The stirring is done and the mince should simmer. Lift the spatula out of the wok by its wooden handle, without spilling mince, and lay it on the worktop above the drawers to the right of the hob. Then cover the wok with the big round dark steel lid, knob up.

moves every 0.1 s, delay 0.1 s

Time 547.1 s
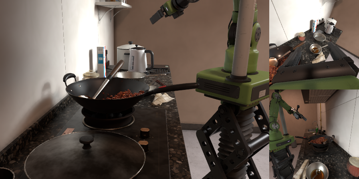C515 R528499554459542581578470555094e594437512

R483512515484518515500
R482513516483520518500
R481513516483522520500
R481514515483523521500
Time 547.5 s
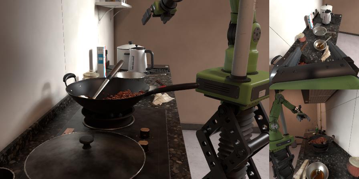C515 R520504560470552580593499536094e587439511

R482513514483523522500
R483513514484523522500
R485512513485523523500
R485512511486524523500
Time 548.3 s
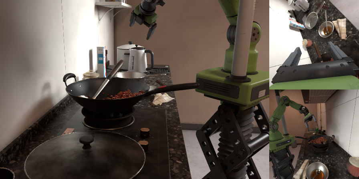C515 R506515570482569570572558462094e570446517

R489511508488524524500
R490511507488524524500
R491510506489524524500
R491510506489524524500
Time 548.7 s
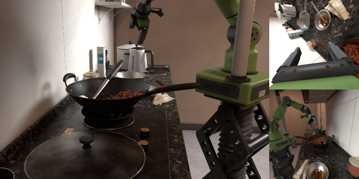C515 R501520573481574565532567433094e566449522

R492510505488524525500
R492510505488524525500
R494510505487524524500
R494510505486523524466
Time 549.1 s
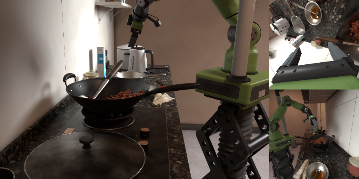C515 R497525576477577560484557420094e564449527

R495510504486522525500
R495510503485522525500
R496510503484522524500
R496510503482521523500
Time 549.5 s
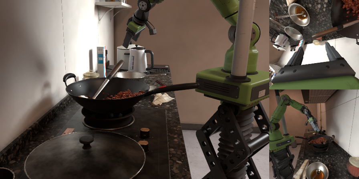C515 R494529577469579553448532421075e565449533

R497511503480520523500
R498511503479518523500
R498511503477517522500
R498511503475515521500
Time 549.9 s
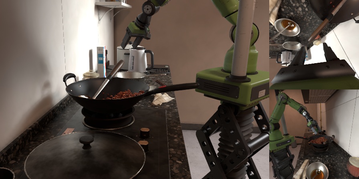C515 R492535579455579541421486440060e567448541

R499511503472514518500
R500512503470512516500
R500512504468509513500
R500513504466506510500
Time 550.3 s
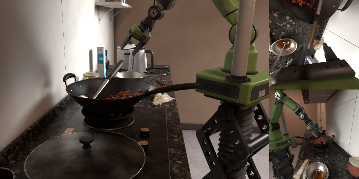C515 R491540580443579523420452465060e570449552

R501512505467503506500
R502510505471500502500
R502508504478498500500
R502505502484497499500
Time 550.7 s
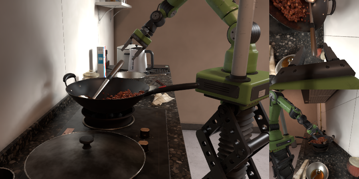C515 R491545582436576492424435497060e573456570

R502503501491497499500
R502500501496499499500
hold
hold
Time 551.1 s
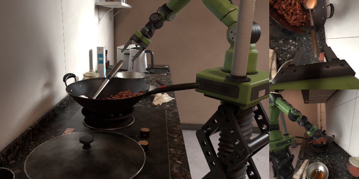C515 R491547583437575478423437505060e573461577

hold
R502499500
hold
R503498500
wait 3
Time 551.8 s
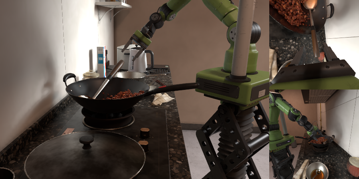C515 R491546583437575478423437504060e574461577

R494507497
R486517495
R478525492500499500500
R475528492
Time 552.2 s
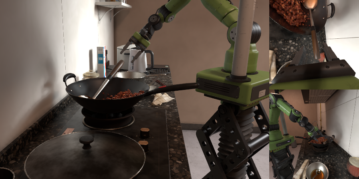C515 R488550582438575478423437504060e571464577

R476527492
R480524493500500501500
R484519494
R489514495
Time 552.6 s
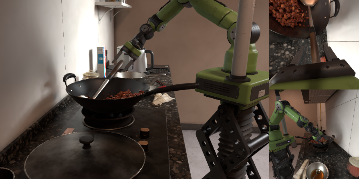C515 R479560579438575477422437504060e562475578

R494507497
hold
hold
R502498500500500500460
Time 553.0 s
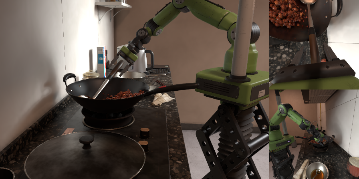C515 R475566577437575477423436504060e559479578

R502498500500500500460
R501499500500500500460
hold
hold
R502498500500500500460
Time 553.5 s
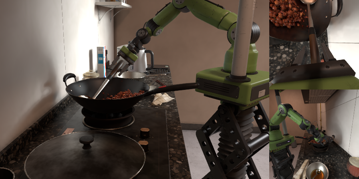C515 R474566577438575477423437504042e559479578

R502498500500500500465
hold
hold
hold
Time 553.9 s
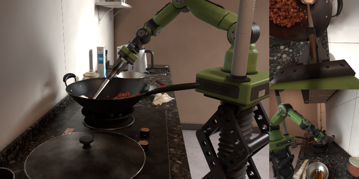C515 R475566577438575477423437504028e559479578

hold
hold
hold
hold
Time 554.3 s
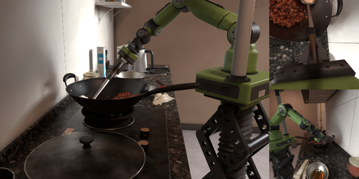C515 R475566577438575477423437504027e559479578

R501497500
hold
hold
hold
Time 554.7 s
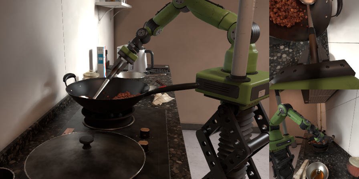C515 R475566577438575477423437504027e559479578

hold
hold
hold
hold
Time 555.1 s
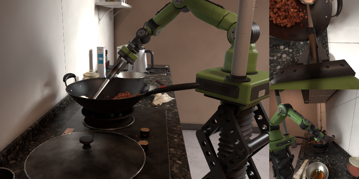C515 R474566577438575477423437504027e559479578

hold
hold
R505490497502501501500
R508482495505501501500
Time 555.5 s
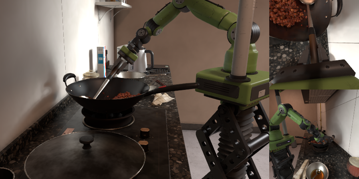C515 R475565577438575478423437504027e559479578

R511471491509501501500
R514465489511501501500
R515459487512501501500
R516457487513501501500
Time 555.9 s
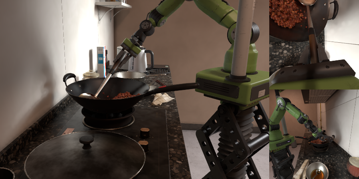C515 R479554574436576489424436496027e562467571

R514455485514501500500
R513454484514501499500
R512454482514501498500
R511454482514501498500
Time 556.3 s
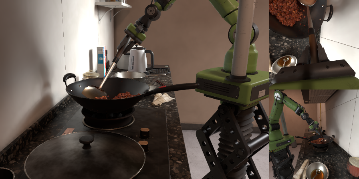C515 R484536568437577506423438485027e570451556

R509453481514501497500
R507453480514502496500
R506453478515502495500
R505454477515501494500
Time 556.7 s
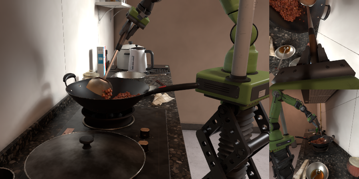C515 R487518560441578523419447474027e578442541

R504459479513501494500
R503465483510501496500
R502474488507501497500
R502482492505501498500
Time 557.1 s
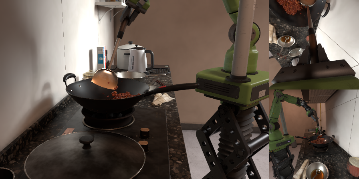C515 R488503552448577537415458467027e580440531

R502490496
hold
hold
hold
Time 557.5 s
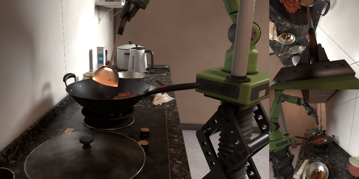C515 R488499550449576540414461466027e579440528

hold
hold
R501499499
hold
hold
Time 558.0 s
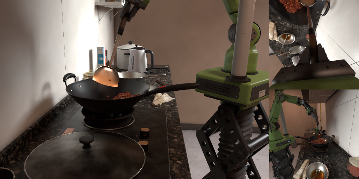C515 R488500550449576540414461466027e579440528

R502498500
hold
R503498501
R507499506498503502500
R513499512495506504500
R520499520492509507500
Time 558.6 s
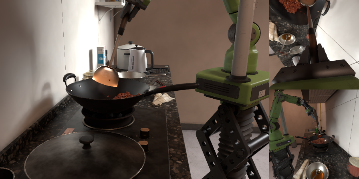C515 R489500552449576540414459469027e580440529

R526500526489512508500
R530504532485515510500
R531509535483518511500
R528517536482520511500
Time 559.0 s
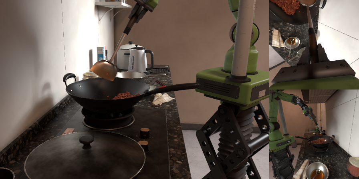C515 R498501561447576537416447489027e590436533

R522525534481520511500
R517532531481519510500
R514537530480519510500
R513538530480520510500
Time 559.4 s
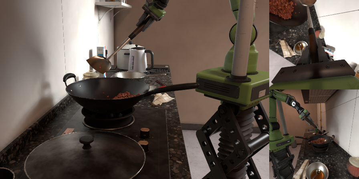C515 R507513577444577531430436531027e594435538

R512538529480520510500
R509539526480519509500
R505541523480519509500
R499542518480520508500
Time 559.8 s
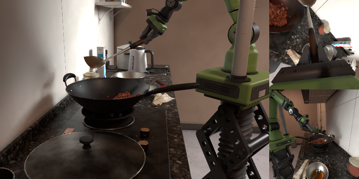C515 R511530588441577525452442566027e588439548

R495542514480520508500e473524530
R489543508479519508500
R485545504479519507500
R482547501479518506500
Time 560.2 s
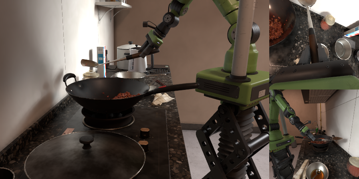C515 R507548593439577519480462590027e577448561

R481550498481517506500
R483551495484514506500
R485552493487511505500
R489553491490508503500
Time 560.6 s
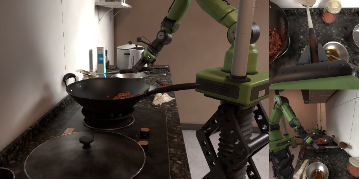C515 R499570593437576514505486599027e565465573

R491553489493506502500
R493552488495505502500
R494551488495504501500
R496545490496502501500e485544503
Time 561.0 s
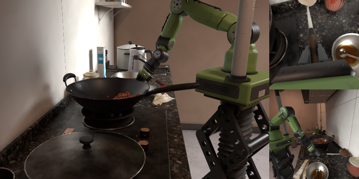C515 R495593589436576512515496599027e556484579

R497537493498501501500e489537501
R499526496
R500517498500501501500
R502508499
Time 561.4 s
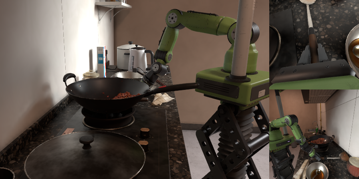C515 R494607586435576511516500599027e552500580

hold
R501499500500500499500
hold
hold
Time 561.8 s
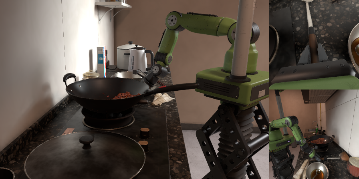C515 R494609586436576511517500599027e552502580

hold
hold
R502498500500500500529
hold
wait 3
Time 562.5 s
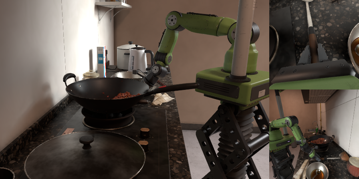C515 R494609586436576511517500599027e552502580

hold
hold
hold
R503494499
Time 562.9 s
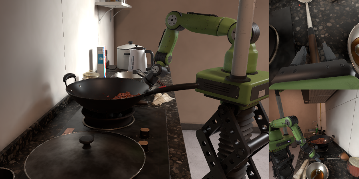C515 R494609586436576511517500599056e552502580

R507486498
R512476498
R516468498
R518460497
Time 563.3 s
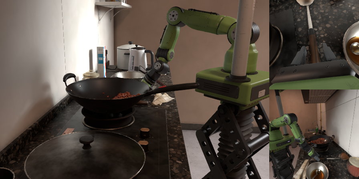C515 R497602586436576511517500599056e553497580

R518456497
R516455497
R515458498
R513465498
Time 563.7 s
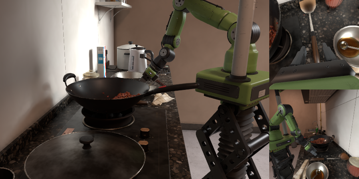C515 R504585584436576512517500599056e559481579

R510474499e510477492
R506484499e505486493
hold
hold
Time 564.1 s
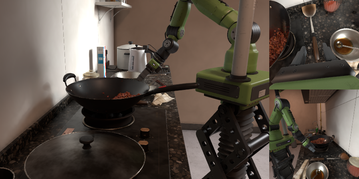C515 R507576584436576511517500599056e564470576

hold
hold
R500489495500498500520
R499478489500496500500
R497465482500493501500
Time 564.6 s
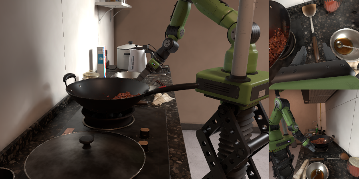C515 R507575583436576511516500599056e564469575

R495458476500492500500
R493454471500490500500
R492454466500489500500
R491457460499488501500
